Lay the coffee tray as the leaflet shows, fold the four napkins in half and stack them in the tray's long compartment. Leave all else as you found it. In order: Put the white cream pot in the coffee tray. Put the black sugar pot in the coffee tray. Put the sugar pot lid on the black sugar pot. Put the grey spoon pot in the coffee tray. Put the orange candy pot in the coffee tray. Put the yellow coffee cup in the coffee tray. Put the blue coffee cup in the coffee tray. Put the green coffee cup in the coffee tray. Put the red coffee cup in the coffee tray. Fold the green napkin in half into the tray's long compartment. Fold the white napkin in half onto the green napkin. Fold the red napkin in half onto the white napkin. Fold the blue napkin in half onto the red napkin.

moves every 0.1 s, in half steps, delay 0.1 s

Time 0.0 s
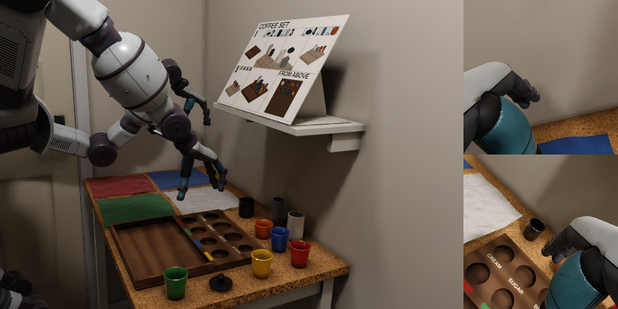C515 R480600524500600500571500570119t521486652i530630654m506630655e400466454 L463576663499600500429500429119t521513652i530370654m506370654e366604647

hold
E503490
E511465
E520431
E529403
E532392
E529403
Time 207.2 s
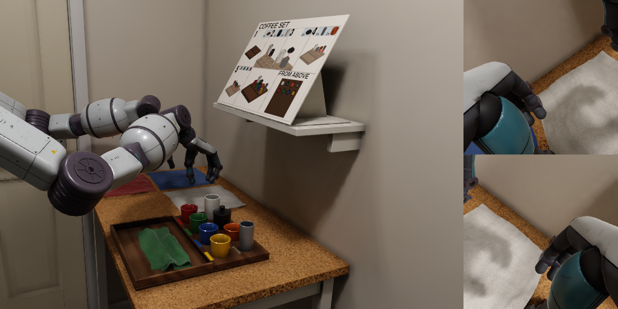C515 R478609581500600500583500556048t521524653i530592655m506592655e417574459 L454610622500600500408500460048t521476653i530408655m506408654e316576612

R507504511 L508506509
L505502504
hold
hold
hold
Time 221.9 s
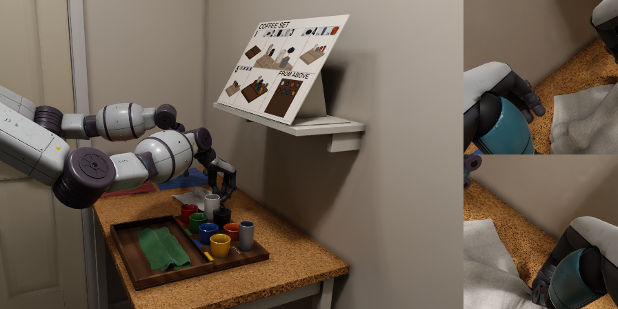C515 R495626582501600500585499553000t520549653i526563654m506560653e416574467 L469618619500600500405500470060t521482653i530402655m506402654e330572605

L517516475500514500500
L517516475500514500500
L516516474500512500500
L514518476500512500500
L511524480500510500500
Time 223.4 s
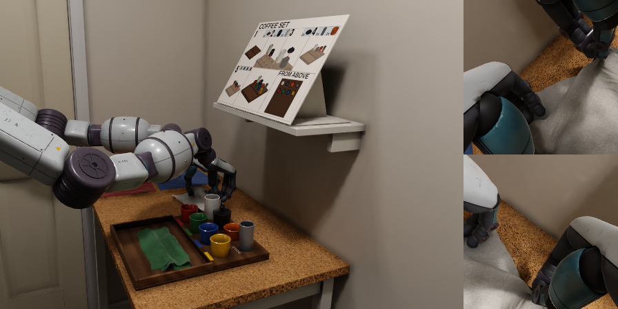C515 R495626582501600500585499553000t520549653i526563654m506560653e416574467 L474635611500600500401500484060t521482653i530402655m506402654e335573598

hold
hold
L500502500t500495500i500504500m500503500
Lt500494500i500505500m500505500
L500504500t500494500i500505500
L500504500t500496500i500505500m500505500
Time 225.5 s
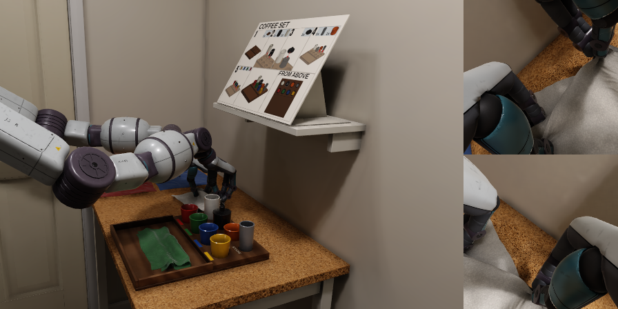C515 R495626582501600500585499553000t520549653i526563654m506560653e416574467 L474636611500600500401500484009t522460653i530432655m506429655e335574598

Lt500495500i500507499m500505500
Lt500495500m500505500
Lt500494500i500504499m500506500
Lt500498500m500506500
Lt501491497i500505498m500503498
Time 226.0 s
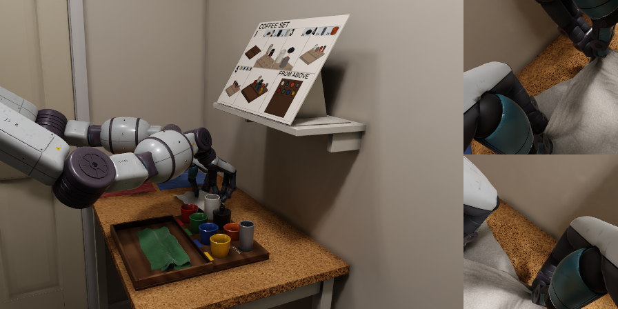C515 R495626582501600500585499553000t520549653i526563654m506560653e416574467 L474635611500600500401500484000t521457654i530437655m506437655e335574598

Lt502479493i499514494m501506496
Lt503469488i499520491m501508495
Lt503468487i498522490m501510495
hold
hold
hold
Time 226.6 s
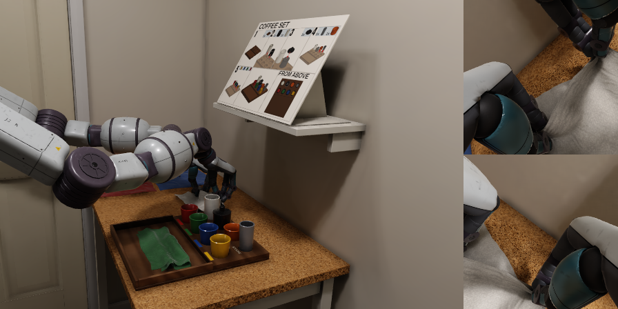C515 R495626582501600500585499553000t520549653i526563654m506560653e416574467 L474635611500600500401500484000t522455653i530438655m506437654e335574598

hold
hold
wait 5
R497498500500498500500 L499494502
R496494499 L497488503500498500500
R493490499500496500500 L495480506500496500500
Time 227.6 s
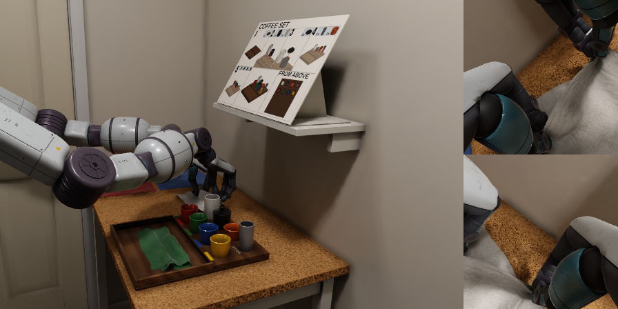C515 R495626582501600500584499554000t520549653i526563654m506560653e416574467 L474634612500600500401500483000t522453653i531437655m506439654e335574598

R492490501500496500500 L495476506500494500500
R489488501500494500500 L492472509500494500500
R487486500500494500500 L492468509500494500500
R488486498499494502500 L492466509500494500500
R487486500499494502500 L494466508500494500500
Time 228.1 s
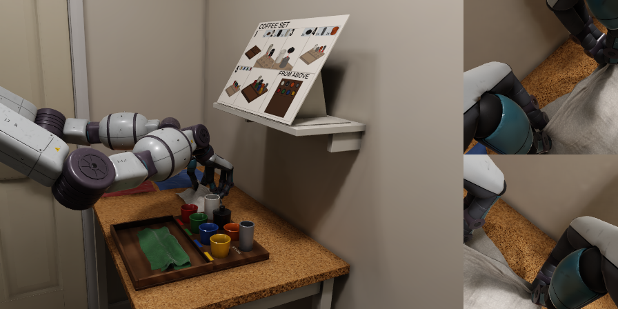C515 R492623582501600500582499558000t520549653i526563654m506560653e416574465 L473627613500600500402500478000t522453653i531437655m506439654e333573601

R489484501500494503500 L492468509500492500500
R487486500502494501500 L491468508500492500500
R486484499500496500500 L488468506500494500500i497522490
R481482498500496500500 L483470505500496500500
R475476496 L477470502500496500500
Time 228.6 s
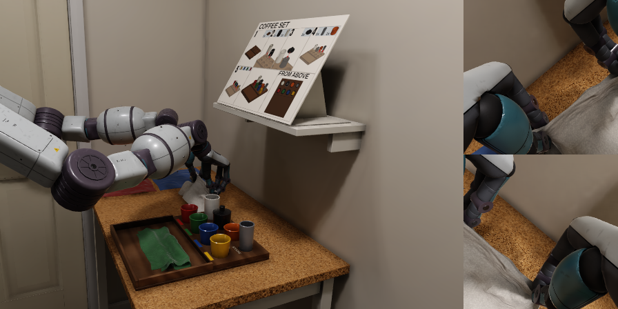C515 R488619582500600500579500561000t520549653i526562654m506561653e417574463 L470619615500600500404501473000t521453653i530437655m506439653e330573604

R471474492e505498481 L471472497
R466472491e504498480 L467470494499498502500
R466468491499502502500e504498483 L461468494499498502500
R463470491 L462466493
R463472491499502502500 L461472494
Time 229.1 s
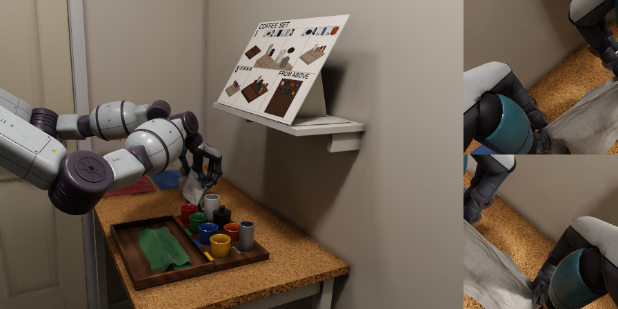C515 R480612580500600500579500561000t520549653i526562654m506561653e417574458 L462612614500600500404500471000t521453653i530437655m506439653e323575608

R463470491500502500500 L464470494499498502500
R466468491 L463470495e470500522
R466474491 L467472494500498500500
R471476492497502500500 L468476495
R477480494 L475478496
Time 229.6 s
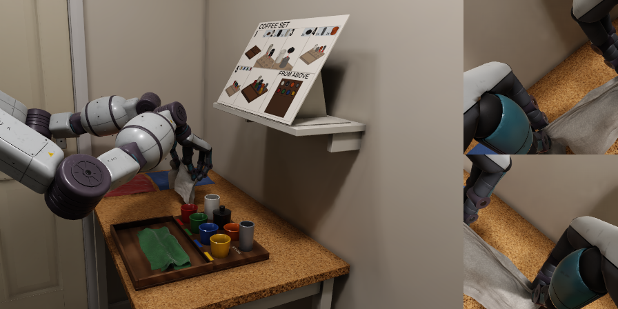C515 R471605578500600500580500560000t520549653i526563654m506561653e417575454 L453605612501600501405501470000t521453653i530437655m506439653e316576613

R481482495 L478482498
R485488496 L483488499
R490492497 L488492498499498502500
R494496498 L493496499
hold
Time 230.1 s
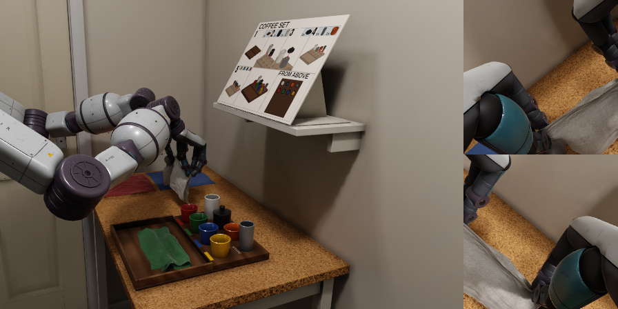C515 R468601577500600500581500559000t520549653i526563654m506561653e417575453 L449602611500600500405500469000t521453653i530437655m506439653e313576614

L500500500
hold
R503500500
hold
hold
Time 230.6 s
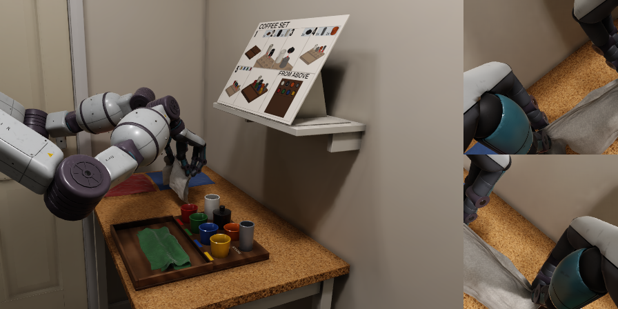C515 R468601577500600500581500559000t520549653i526563654m506561653e417575453 L449602611500600500405500469000t521453653i530437655m506439653e313576614

hold
hold
hold
hold
hold
hold
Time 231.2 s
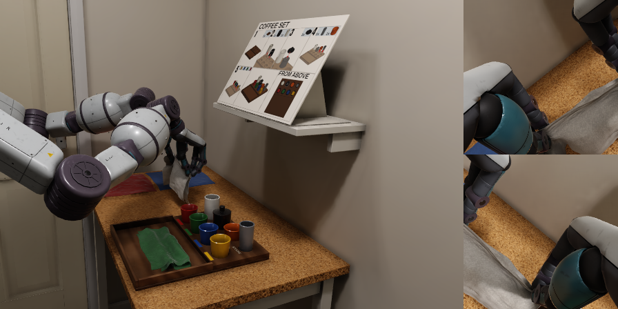C515 R468601577500600500581500559000t520549653i526563654m506561653e417575453 L449602611500600500405500469000t521453653i530437655m506439653e313576614

hold
R497500495 L495500496
R490500490 L491500492
R484500485 L483500486
R481500479 L479498481
R475500474500500500500 L473498476
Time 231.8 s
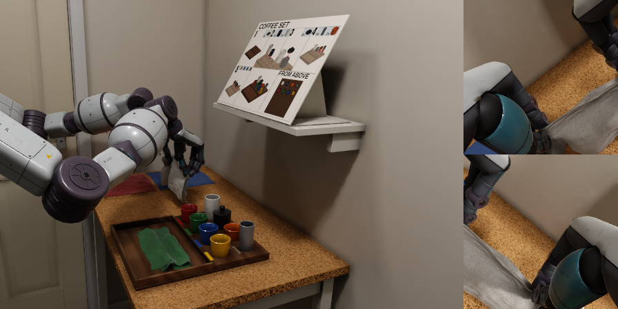C515 R465601575500600500581500559000t520549653i526563654m506561653e417576450 L446602609500600500405500469000t521453653i530437655m506439653e311578614

R468500469e496506463 L469498472
R465500464e497506459 L462500467
R460498460e494506457 L461498463
R454502455e489510453 L454500458
R452498451e489508450 L451498453
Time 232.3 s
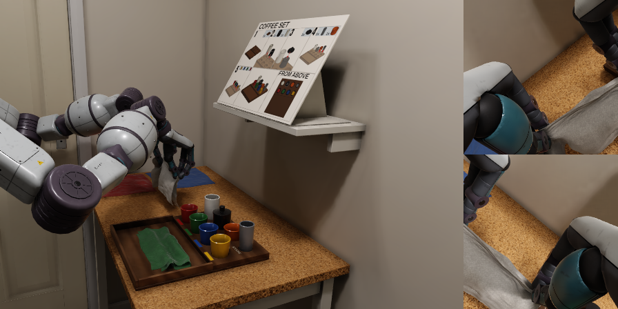C515 R457601567500600500581500559000t520549653i526563654m506561653e415578443 L438602601500600500405500469000t521453653i530437655m506439653e306581614

R451498450e489508447 L447498452
R449498449e489508447 L448500450
R454500445e488506444 L453498447
R464500440e489502440 L460500442
R480500432e490494433 L478500436
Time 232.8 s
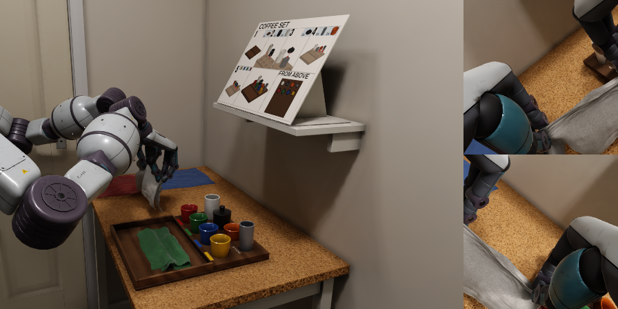C515 R444601553500600500581500559000t521549653i526563654m506561653e412580426 L425601587501600500405500469000t521453653i530437655m506439653e297587613

R495500429e491486428 L494500431
R506502425e491482426 L505500427
R509502425e490480423 L508502427
R509502425e490476423 L509502428
R508500427e489472422 L508498429
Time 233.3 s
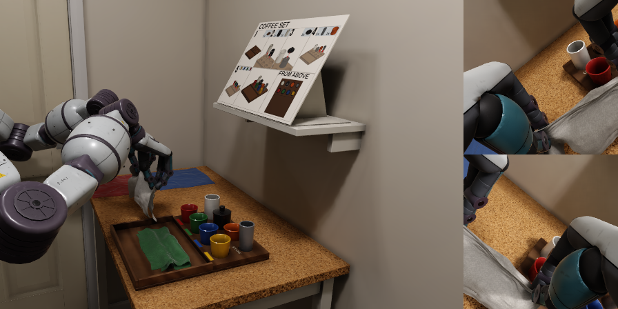C515 R444601535500600500581500559000t521549653i526563654m506561653e409576408 L425601570500600500405500469000t521453653i530437655m506439653e303590606

R511500426e488470423 L507498428
R509500425e486466422 L507500428
R509500425e484462421 L508500427
R509500425e483458422 L509498428
R511502426e482454424 L507500428
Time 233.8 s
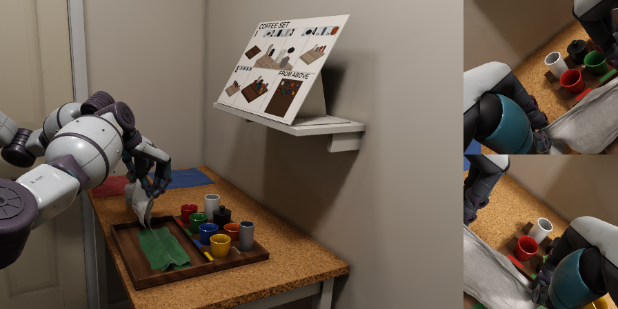C515 R446600517500600500581500559000t521549653i526563654m506561653e406567389 L427601551500600500405500469000t521453653i530437655m506439653e311593597

R508502427e480448422 L507502428
R508500427 L507500428
R509500425 L508500429
R511500426 L507500428e533504462
R511500426 L508498429
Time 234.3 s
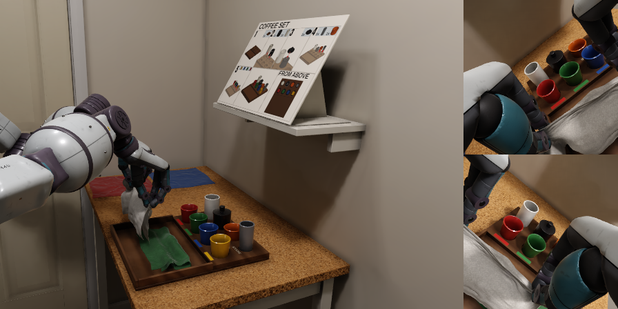C515 R448600499500600500581500559000t521549653i526563654m506561653e401553371 L429601533500600500405500469000t521453653i530437655m506439653e319595587

R509502428 L507500431
R507502428 L505502430
R503504433 L500504436
R499506440 L497506443
R495508449 L492508452
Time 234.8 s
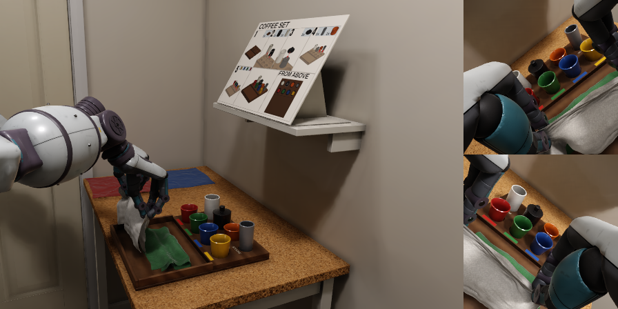C515 R448601482500600500581500559000t521549653i526563654m506561653e396532356 L430601517500600500405500469000t521453653i530437655m506439653e325596577

R492508455 L491508460
R493508464 L491508467
R494508469 L491508472e503502490
R495508478 L494506479
R498504483 L497502485
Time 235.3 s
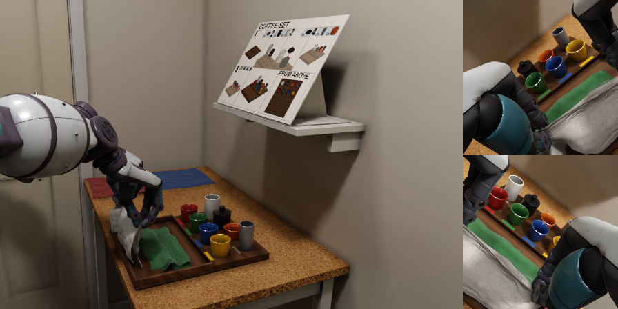C515 R446603474500600500581500559000t521549653i526563654m506561653e394516351 L428603509500600500405500469000t521453653i530437655m506439653e326597573

R499504489
hold
L499500502
hold
hold
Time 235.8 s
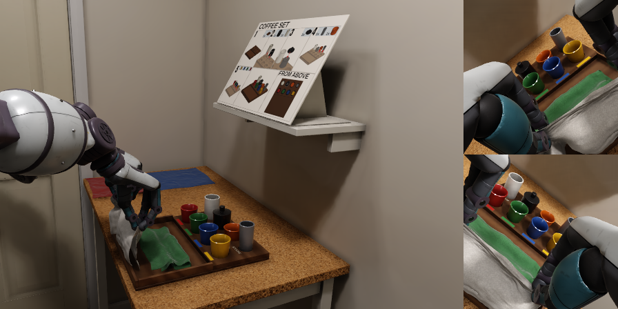C515 R446603473499600500581500559000t521549653i526563654m506561653e394514351 L428604507500600500405500469000t521453653i530437655m506439653e326598572

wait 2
L500500500500504500500
R503502500 L500502500500506500500
R503504500500498500500 L500504503500508500500
R503506500500496500500 L500504503500508500500
R503506500 L502504504500512500500
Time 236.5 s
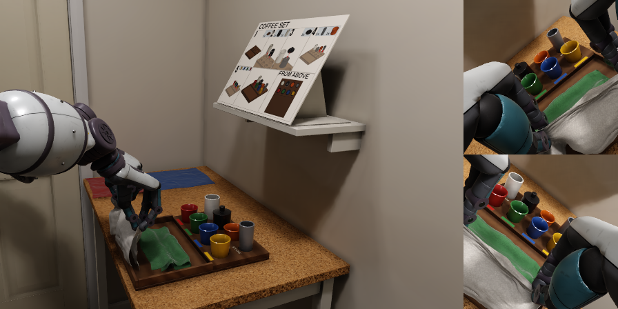C515 R446604473499600500580501560000t521549653i526563654m506561653e394514351 L428604507500600500404500472000t521453653i530437655m506439653e326598573

R503506500500496500500 L502504501500512500500
R503506500500496500500 L502506504498512499500
R504506501500496500500 L502506504498514499500
R502508501500496500500 L502506504500514500500
R502508501500496500500 L502506501500514500500
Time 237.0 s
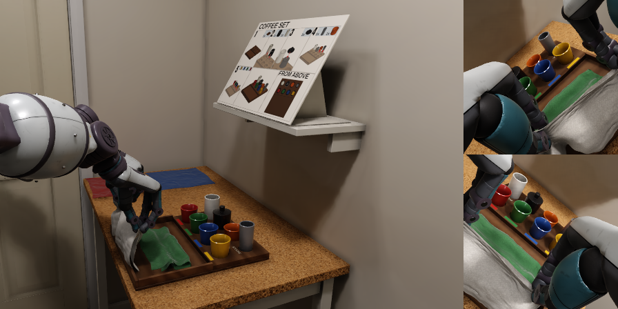C515 R447605473499600500578500562000t521549653i526563654m506561653e394515351 L428606508500600500401500483000t521453653i530437655m506439653e324597576

R503508500498496499500 L500506503499512502500
R503508500500496500500 L502508504497512500500
R506510502500496500500 L507508508498512499500
R512514504500496500500 L511514509500512500500
R518520507 L517518511500508500500
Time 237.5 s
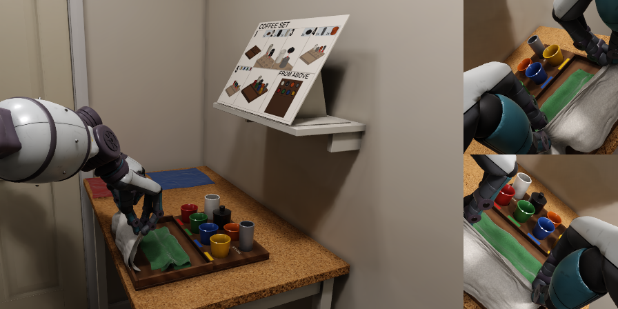C515 R447607473499600500576500565000t521549653i526563654m506561653e394517351 L429607508500600500400500492000t521453653i530437655m506439653e323597578

R522522508 L521520512
R521522509 L520520514500502500500
R522522510 L520520514500504500500
R521522509 L520518514
R521522509 L521520515498502499500
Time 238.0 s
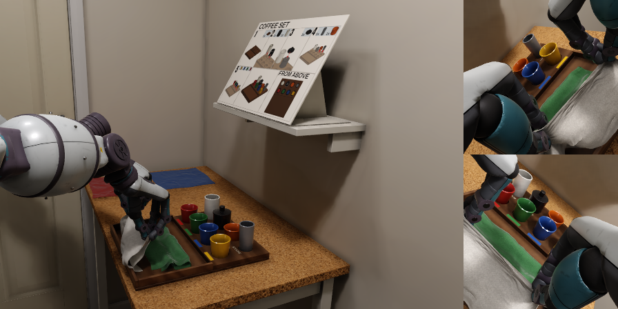C515 R452612476499600500575500566000t521549653i526563654m506561653e394530354 L434613510499600500400499497000t521453653i530437655m506439653e324596580

R522520510 L523520513498502499500e501494508
R524520512 L521520515
R522520510 L521518515
R521522509 L520520514
R521520509 L520518511
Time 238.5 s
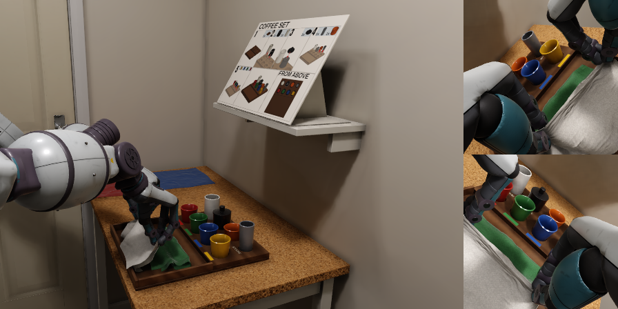C515 R457617479499600500575501566000t521549653i526563654m506561653e395537357 L438617513500600500400500498000t521453653i530437655m506439653e324595580

R519516508 L517514511
R516514505 L514512508
R512510504 L509508508
L506504505
hold
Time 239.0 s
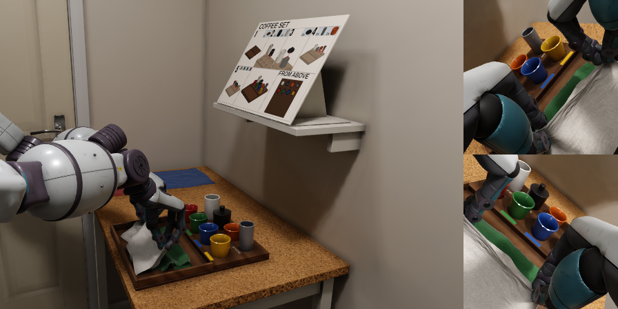C515 R461620481499600500575501566000t521549653i526563654m506561653e395543360 L442621515500600500400500498000t521453653i530437655m506439653e325595580

hold
hold
hold
R507504501 L505504504
R510508503 L509508508
R515512507 L514510508
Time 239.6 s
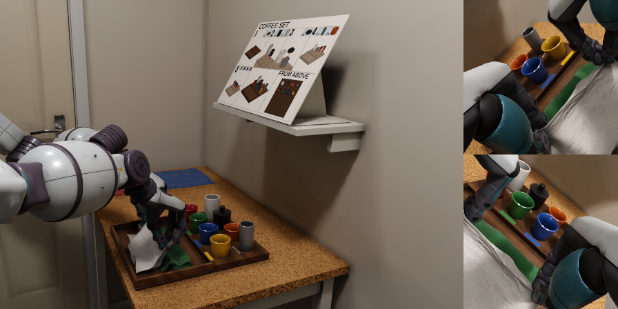C515 R462621481499600500575500566000t521549653i526563654m506561653e395545361 L443621515500600500400500498000t521453653i530437655m506439653e325595580

R518514509 L517512511
R521514509 L518514512
R519516508 L520514514
R519514508 L520512514
R521516509 L520512514500500500500
